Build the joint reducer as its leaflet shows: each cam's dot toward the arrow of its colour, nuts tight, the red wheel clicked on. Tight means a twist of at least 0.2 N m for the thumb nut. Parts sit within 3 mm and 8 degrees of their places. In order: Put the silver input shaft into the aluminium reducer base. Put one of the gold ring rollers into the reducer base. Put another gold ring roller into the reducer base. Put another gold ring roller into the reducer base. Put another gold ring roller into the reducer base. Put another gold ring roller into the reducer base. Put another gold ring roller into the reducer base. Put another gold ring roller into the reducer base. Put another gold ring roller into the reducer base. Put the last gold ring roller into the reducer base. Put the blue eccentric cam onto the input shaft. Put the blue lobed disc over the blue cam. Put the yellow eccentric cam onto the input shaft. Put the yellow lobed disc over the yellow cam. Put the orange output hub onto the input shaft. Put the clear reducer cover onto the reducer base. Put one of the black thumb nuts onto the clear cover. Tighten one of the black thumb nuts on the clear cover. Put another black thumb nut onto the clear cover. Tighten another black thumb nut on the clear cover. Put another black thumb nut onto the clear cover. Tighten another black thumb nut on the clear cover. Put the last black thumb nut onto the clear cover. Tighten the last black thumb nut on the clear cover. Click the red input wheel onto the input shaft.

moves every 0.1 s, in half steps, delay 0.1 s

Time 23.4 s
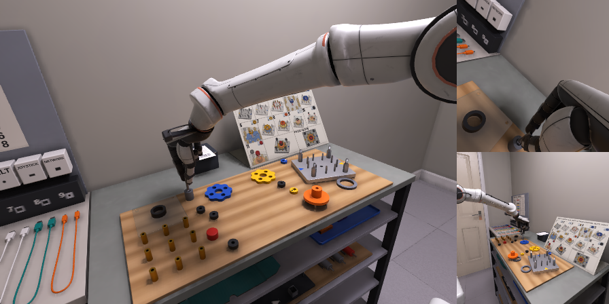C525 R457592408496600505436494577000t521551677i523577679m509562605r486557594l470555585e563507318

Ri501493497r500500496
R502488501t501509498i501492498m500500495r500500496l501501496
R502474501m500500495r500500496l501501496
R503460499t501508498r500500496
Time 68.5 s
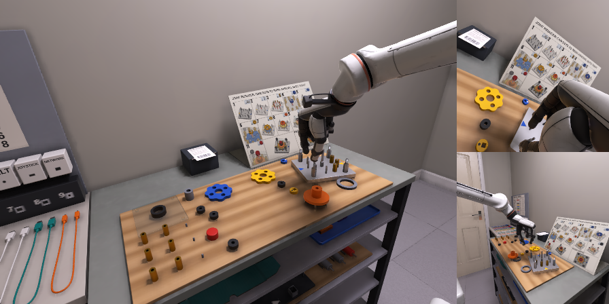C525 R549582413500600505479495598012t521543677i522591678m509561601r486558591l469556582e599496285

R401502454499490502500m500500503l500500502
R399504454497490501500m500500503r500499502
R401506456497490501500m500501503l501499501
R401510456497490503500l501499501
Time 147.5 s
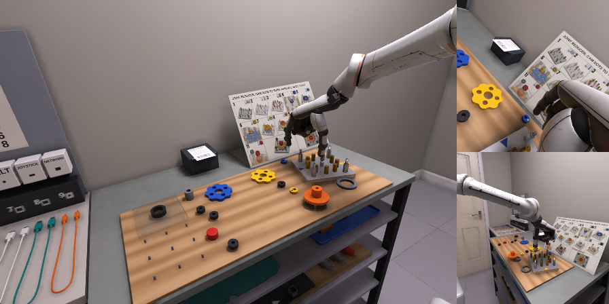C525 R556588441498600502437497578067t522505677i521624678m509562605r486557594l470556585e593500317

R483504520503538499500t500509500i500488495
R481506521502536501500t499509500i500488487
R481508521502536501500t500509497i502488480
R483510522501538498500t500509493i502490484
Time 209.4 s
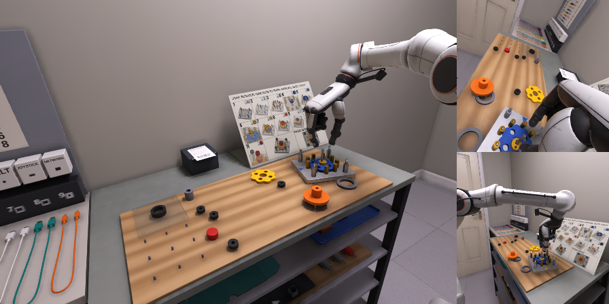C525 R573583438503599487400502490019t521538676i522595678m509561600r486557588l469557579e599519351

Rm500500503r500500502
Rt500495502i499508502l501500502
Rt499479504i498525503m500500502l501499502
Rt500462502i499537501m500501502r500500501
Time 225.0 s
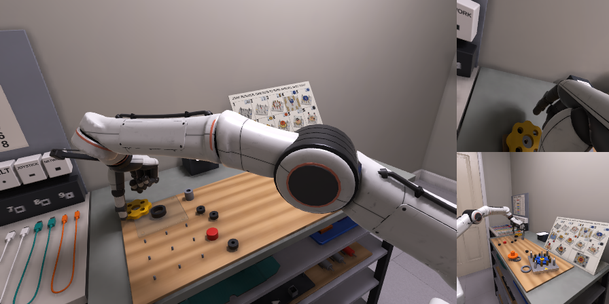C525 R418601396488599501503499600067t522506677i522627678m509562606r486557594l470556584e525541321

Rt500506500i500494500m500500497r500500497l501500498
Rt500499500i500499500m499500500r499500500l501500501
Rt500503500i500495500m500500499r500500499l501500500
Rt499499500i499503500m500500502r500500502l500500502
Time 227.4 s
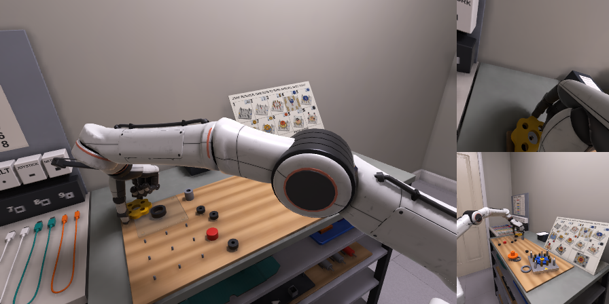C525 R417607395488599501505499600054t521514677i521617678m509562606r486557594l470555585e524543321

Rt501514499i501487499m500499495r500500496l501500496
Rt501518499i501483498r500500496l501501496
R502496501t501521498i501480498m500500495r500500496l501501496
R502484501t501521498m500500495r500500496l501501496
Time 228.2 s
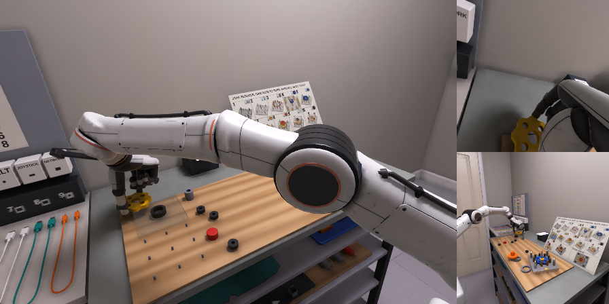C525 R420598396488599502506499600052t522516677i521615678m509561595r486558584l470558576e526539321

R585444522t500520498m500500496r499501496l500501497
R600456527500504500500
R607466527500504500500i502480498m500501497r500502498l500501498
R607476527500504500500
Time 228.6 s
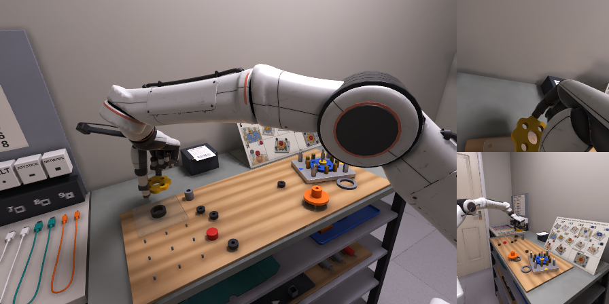C525 R440588402487599502509499600052t521516677i521616678m509562591r486559581l469559573e542520319

R610478530500504500500m500502499r500502499l500501499
R608482530499504497500
R611482528499504497500
R611484528501504498500
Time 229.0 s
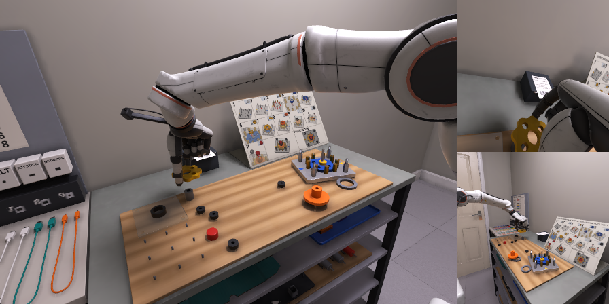C525 R463584408487599502511499599053t521516677i521616678m509563590r486560580l469560572e559508316

R610486530501506498500
R610488530
R610488530501504498500
R609488528500504500500
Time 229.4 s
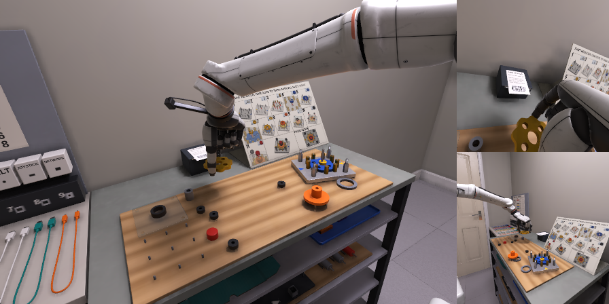C525 R487582415487599503514499599053t521516677i521616678m509563590r486560580l469560572e573501312

R609490528501504498500
R606490529501504498500
R606490529501504498500
R609492528501504498500
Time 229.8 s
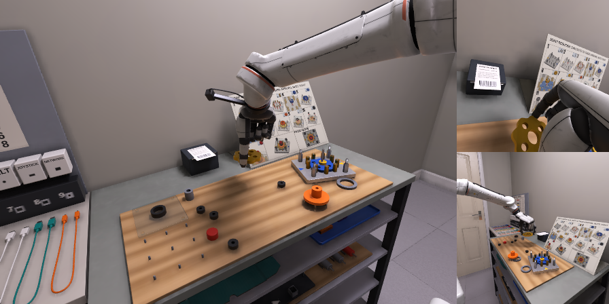C525 R510580421487599503516499599053t521516677i521616678m509563590r486560580l469560572e583498307

R609494528500504500500
R610494530500504500500
R610494530501506498500
R609496528
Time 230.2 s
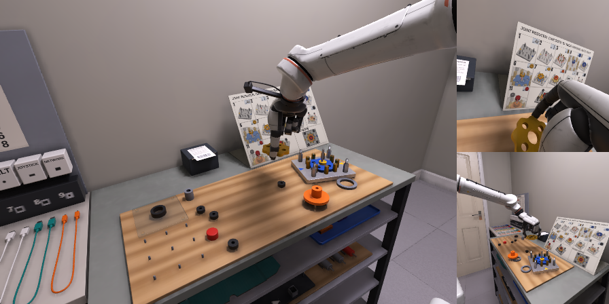C525 R534580428486599504519499598053t521516677i521616678m509563590r486560580l469560572e590497303

R609498528501504498500
R607500527501504498500
R604502528501506498500
R597506526
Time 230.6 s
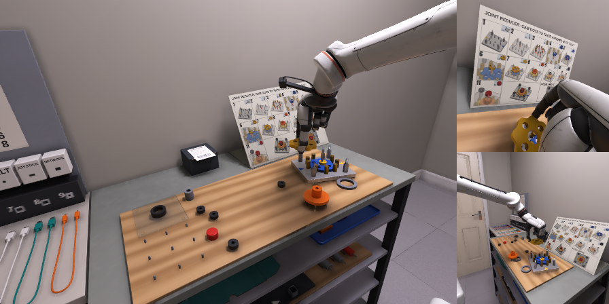C525 R557580434486599504522499598053t521516677i521616678m509563590r486560580l469560572e593496301

R581512521501504498500
R562518515
R541522511503502499500
R520518504
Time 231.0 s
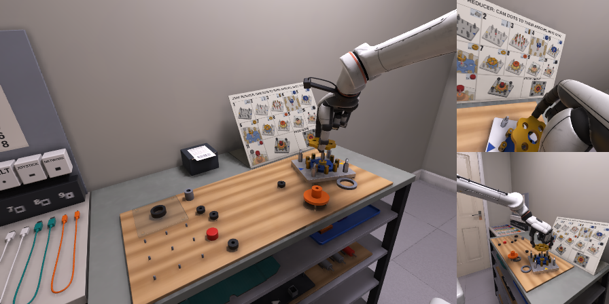C525 R571584438486599504523499597053t521516677i521615678m509563590r486560580l469560572e594496303

R506512500
R499514497
R498522499
R500530500
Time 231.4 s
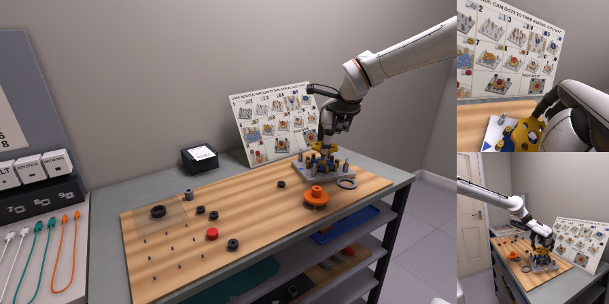C525 R572588438487599504524499597053t521516677i521615678m509563590r486560580l469560572e594496304

R500530500
R501526498
R501518498
R501508498
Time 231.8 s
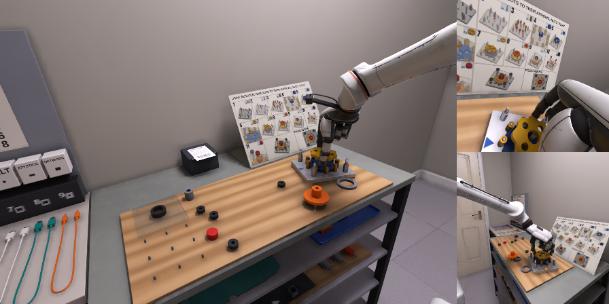C525 R572594438487599504524499597053t521516677i521615678m509563590r486560580l469560572e594497305

hold
hold
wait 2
R497506497499500496500
R495512496498498493500
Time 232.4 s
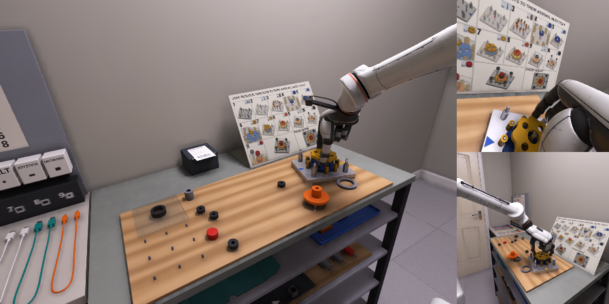C525 R572594438487599505524499597053t521516677i521616678m509563590r486560580l469560572e594497306

R497512497497498495500
R501508498
R501506498
R501504498
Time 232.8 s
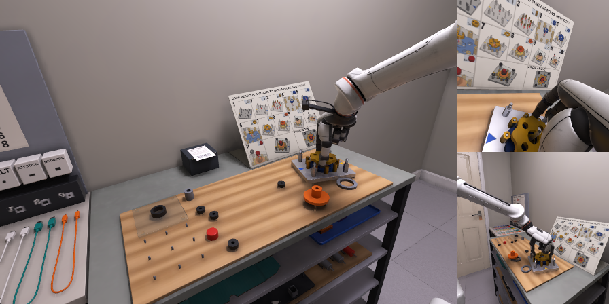C525 R571597438490599503523499597052t521516677i521616678m509563590r486560580l469560572e593497307

hold
hold
hold
R501504498
R501508498
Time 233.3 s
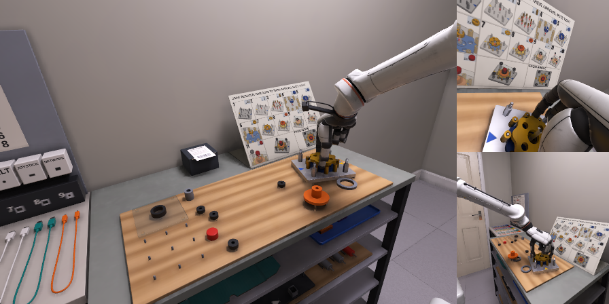C525 R571597438490599503523499597052t521516677i521616678m509563590r486560580l469560572e593497307

R503510499
R503510499
R503508499
R501506498
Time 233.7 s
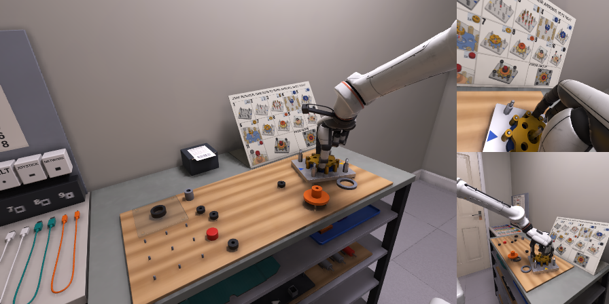C525 R571600438490599503523499597053t522516677i521616678m509563590r486560580l469560572e593497308

hold
hold
hold
R503498499t500510499i501490499
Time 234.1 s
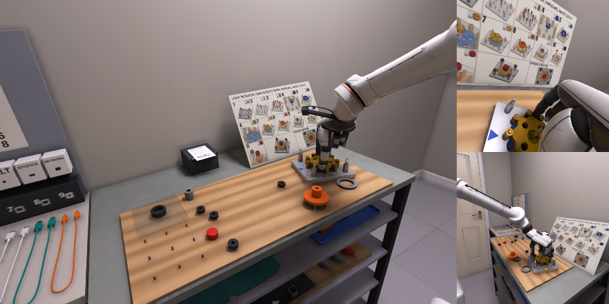C525 R571600437490599503523499597053t522516677i521616678m509563590r486560580l469560572e593497308

Rt500499500i500499500
R503498499i500501500
R503494499t500499500i500502500
R503476499t499499500i500502500
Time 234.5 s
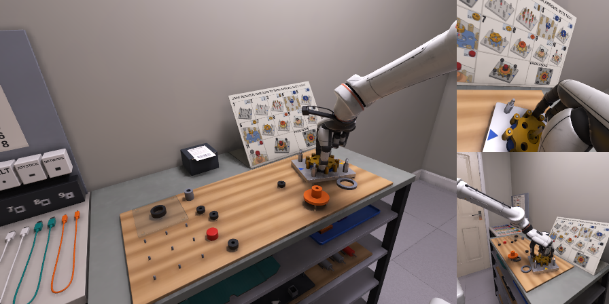C525 R572600437490599503523499597056t523514677i522618678m509563590r486560580l469560572e593497308

R503458499t499498500i500502500
R501450498t499492500i500508500m500499506r500499502l501498504
R501454498t499494500i500507500m500499508r500497509l500498504
R500468500m500500508l501497508
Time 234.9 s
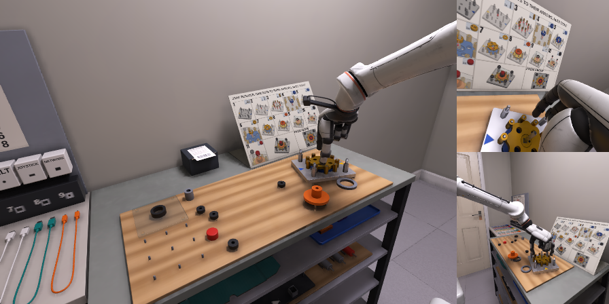C525 R572591437490599504523499597065t522508677i522625678m509562595r486559583l469558575e594497305

Rm500500509r500499505l500499505
Rm500499508r500500503l500500504
Rr500500503l501500502
Rl501500502
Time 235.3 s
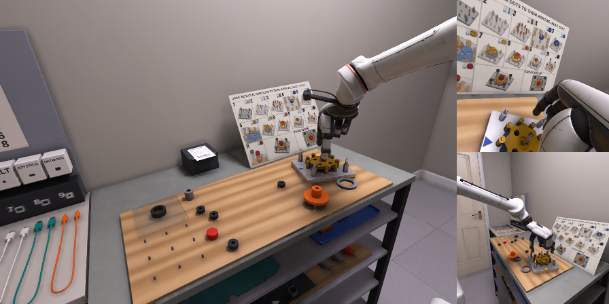C525 R572589438490599503523499597065t521507677i522625678m509562605r486557590l469557581e594497305

Rr500500503l501500502
R499488497t500506500i500495500r500500503l501499503
R499468496500498500500t500512500i500489500
R496446486500490500500t500512500i500488500
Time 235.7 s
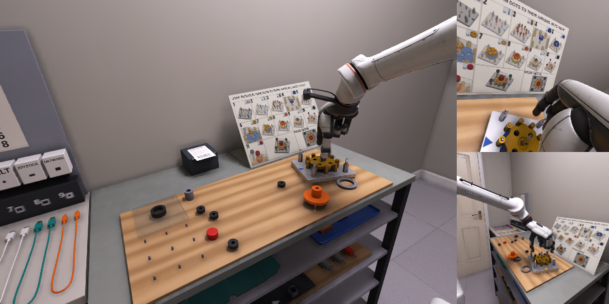C525 R572587437490599503522499597058t522512677i522621678m509561605r486557593l470556584e594496303

R490436472503480499500t500511500i500488500
R483446455503472497500t500510500i500488500
R477470440503466497500t500509500i500488500
R471492432503462497500t500509500i500488500
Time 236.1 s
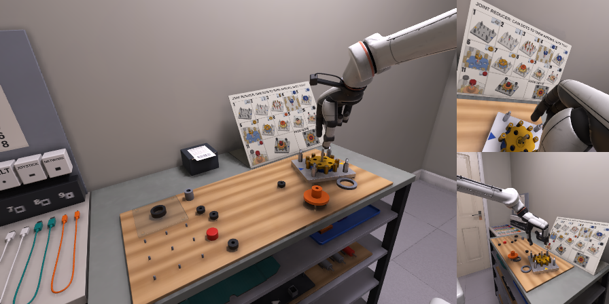C525 R568576428492600504503496600037t522526677i522605678m509561605r486557594l470556584e596496292

R470508428503462499500t500509500i500495500
R469518423501464498500t500503500i500499500
R469524423501464498500t500503499i500494499m500500499r500500499
R468530423501462496500t500501500i500497500m500500501r499500500
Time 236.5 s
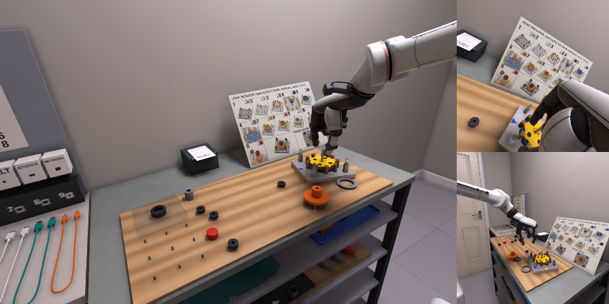C525 R562579413494600504475494597027t522532677i522599678m509561605r486557594l470556584e599496280

R468534423501462496500t500502500r499500500
R468534427499464497500t500509499i500493499m500501498r500500498l500500498
R471534432499466497500t500502500i499500500m500501500r501500500l500500501
R476536442499470497500t500505499i500494499m500500499r500500499l500500499
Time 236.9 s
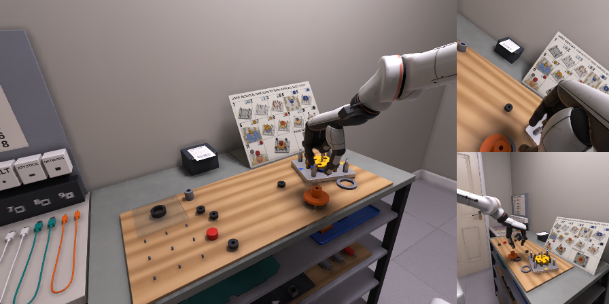C525 R555586397497600505450494586018t522538676i522593678m509562604r486557592l470556583e601498270

R483536459499480497500t499497501i499504501m500500502r500500501l500500501
R491528476498490499500
R497514491497496501500t500498501r500500501
Ri500501500
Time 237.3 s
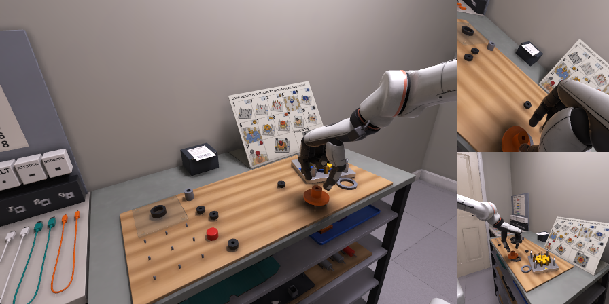C525 R553592391497600505441495581022t521536677i521597679m509562605r486557593l469556584e602499268

hold
hold
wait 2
R498502499
hold
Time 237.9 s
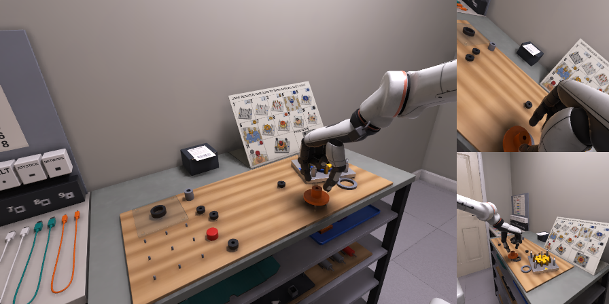C525 R552592391497600504441495581022t521536677i522597678m509562605r486557594l469556584e602498269

R500500500
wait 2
R500510500
R502520501
R502524501
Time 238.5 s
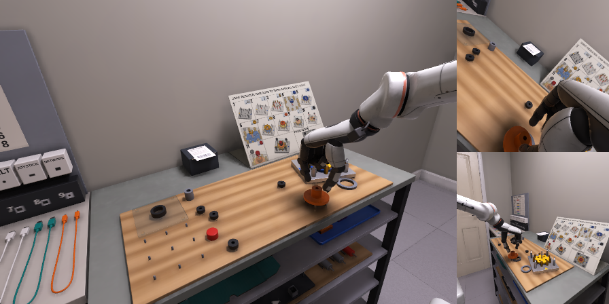C525 R552594391497600504441495581022t521536677i522597678m509562605r486557594l469556584e602498270

R502522501
R500518500
R500512500
hold
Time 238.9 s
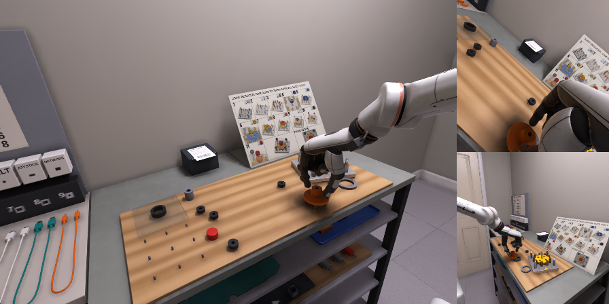C525 R552598391497600504441495581022t521536677i522597678m509562605r486557594l469556584e601498272

R500500500
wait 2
Rt500507500i500493500
Rt500512500i501488500
Rt500513500i501487500
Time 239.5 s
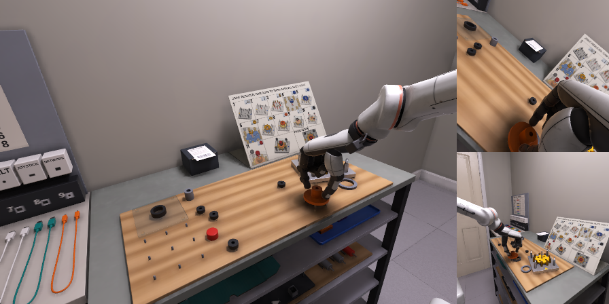C525 R552598391497600504441495581017t521539677i522594679m509562605r486557594l469556584e601498271

Rt500507498i500493498m500500499r500500499
Rt501514495i502487495m500500496r500500496l501500497
Rt502521493i503479492m500499495l501501496
R500494500t502523493i503479493m500500495r500500496
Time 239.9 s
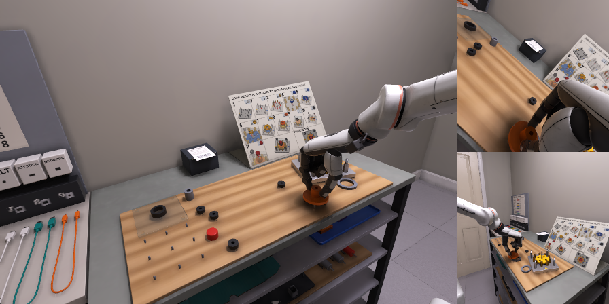C525 R552598391497600504441495581009t521545676i522588678m509562603r486557591l470556583e601498271

R500482500i503479493m500500495r500500496l501501496
R501466503m500500495r500500496
R503450505m500500496r500501496l501501497
R509438518500504500500m500500496r500501496l500501497
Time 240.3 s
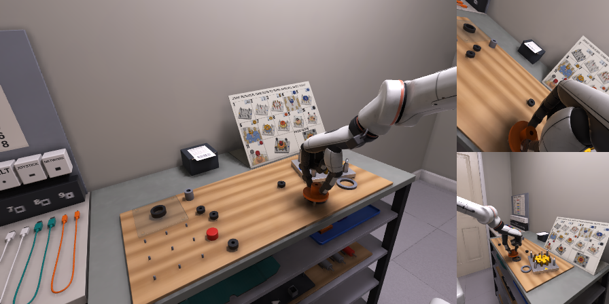C525 R552593391497600504441495581009t521545676i522587678m510562597r486557587l470557578e602498269

R517434539498510499500m500500496r500501496l500501497
R525438560498512499500
R532450577500514500500m500500496r499501497l500501497
R538462585500514500500
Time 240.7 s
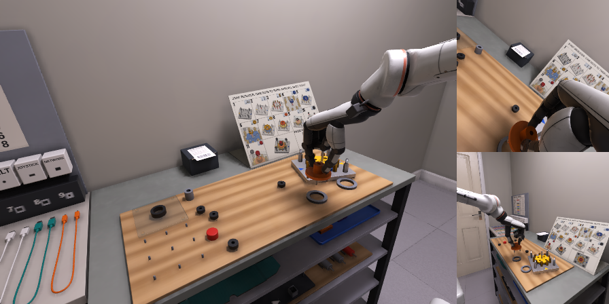C525 R557580401497600504447495585009t521545676i522587678m510562593r486558582l470558575e599497275

R538470587500514500500m499501497r499502498l500501498
R539476590501514498500
R539482590503514499500
R538488585503514499500m500501499r500502499
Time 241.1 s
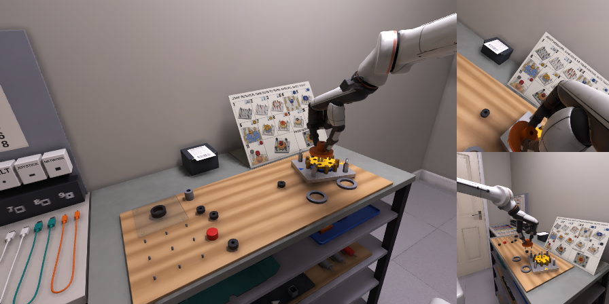C525 R565574420498600503456496590009t521545676i522587678m509563589r485560580l469559573e596496291

R532496573503514499500
R524504556504512499500
R517514539
R510526522503504499500
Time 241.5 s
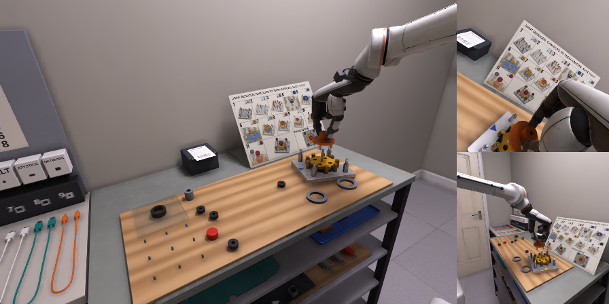C525 R572574435498600504464496593009t521545676i522587678m509564589r486561580l469559572e596496302

R503538509
R500534500
hold
R501500498502500501500
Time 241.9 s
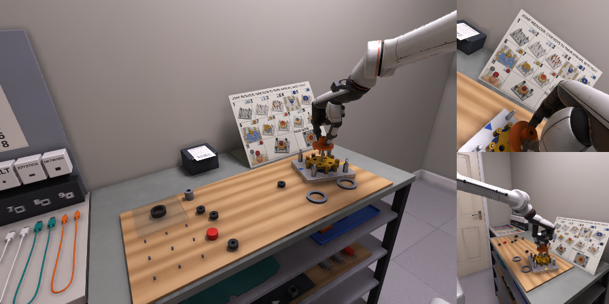C525 R572581437499600504466496594009t521545676i522587678m509564589r486561580l469559572e596497304

R501498498
hold
hold
R499500496501502498500
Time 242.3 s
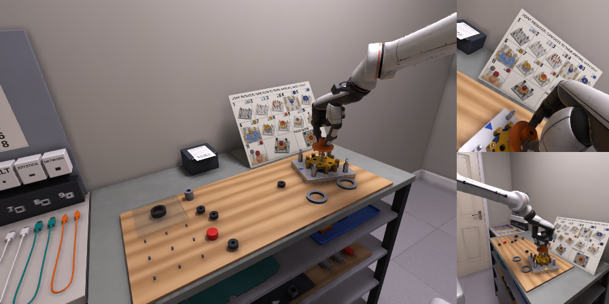C525 R573581437498600504466495594009t521545676i522587678m509564589r486561580l469559572e596497304

R499502496499502497500
R499502496
R501504498
R501508498
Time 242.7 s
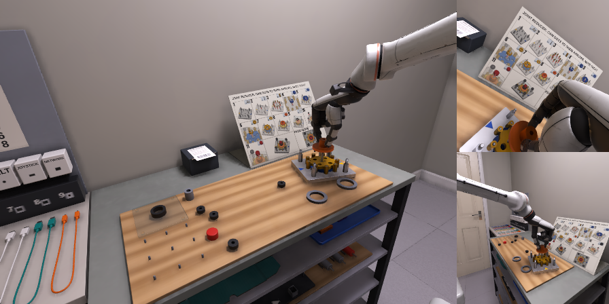C525 R573582437499600504466496594009t521545676i522587678m509564589r486561580l469559572e596496304

R500510500
R500510500
R501510498
R501510498
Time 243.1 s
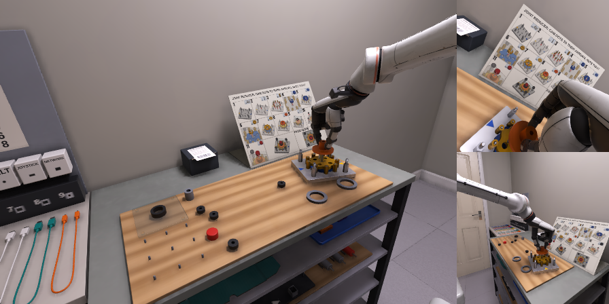C525 R573584437500600504466496594009t521545676i522587678m509564589r486561580l469559572e596497305

R501510498
R500510500
R500508500
R501508498
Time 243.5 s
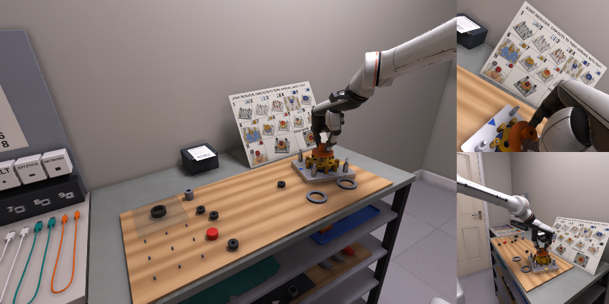C525 R573587437500600503466497594009t521545676i522587678m509564589r486561580l469559572e596497306

R501508498
R501510498
R500510500
R500510500
